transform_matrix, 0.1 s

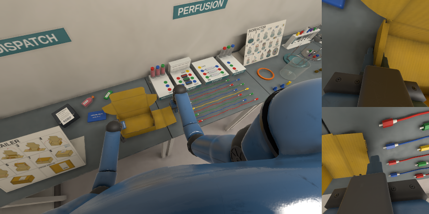R 506 -283 831, 0 0 -100, -1 -100 0, 0. L 533 117 802, 45 -1 -89, -1 -100 0, 14. Base. Camera 92 -23 1668, 49 -17 -86, -33 -94 0
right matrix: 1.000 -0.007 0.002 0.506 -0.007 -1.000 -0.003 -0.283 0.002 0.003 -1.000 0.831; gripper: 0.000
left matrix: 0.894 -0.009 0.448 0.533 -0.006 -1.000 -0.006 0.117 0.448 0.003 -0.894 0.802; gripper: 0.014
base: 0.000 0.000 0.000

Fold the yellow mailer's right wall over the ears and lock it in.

right matrix: 0.999 -0.038 -0.006 0.504 -0.038 -0.999 0.000 -0.276 -0.006 0.000 -1.000 0.803
left matrix: 0.884 -0.001 0.467 0.534 -0.001 -1.000 -0.001 0.117 0.467 0.001 -0.884 0.797; gripper: 0.004
